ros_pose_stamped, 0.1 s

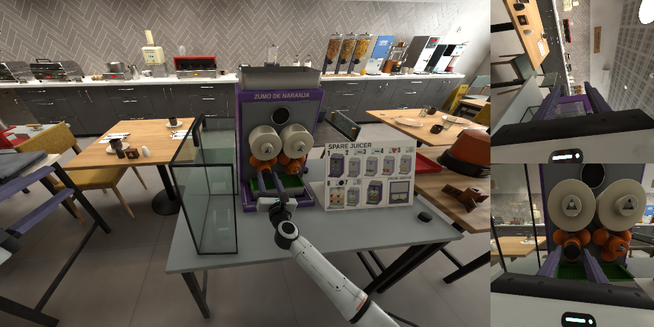R 688 -47 178, 99 17 0, 17 -97 -15, 52. L 431 483 343, 99 -11 1, -1 2 100, 61. Base. Head 4 36. Camera 157 6 622, 81 5 -59, 7 -100 0
right_pose: {position: {x: 0.6879, y: -0.0472, z: 0.1780}, orientation: {x: -0.706, y: -0.007, z: -0.699, w: 0.115}}
right_gripper: {position: 0.0524}
left_pose: {position: {x: 0.4314, y: 0.4834, z: 0.3432}, orientation: {x: 0.520, y: 0.472, z: 0.470, w: 0.535}}
left_gripper: {position: 0.0615}
base: {forward: 0.0000, left: 0.0000, turn_left: 0.000}
head: {pan: 0.067, tilt: 0.629}

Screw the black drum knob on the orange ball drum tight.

right_pose: {position: {x: 0.6879, y: -0.0469, z: 0.1779}, orientation: {x: -0.684, y: -0.177, z: -0.706, w: -0.055}}
left_pose: {position: {x: 0.4315, y: 0.4834, z: 0.3428}, orientation: {x: 0.520, y: 0.472, z: 0.470, w: 0.535}}
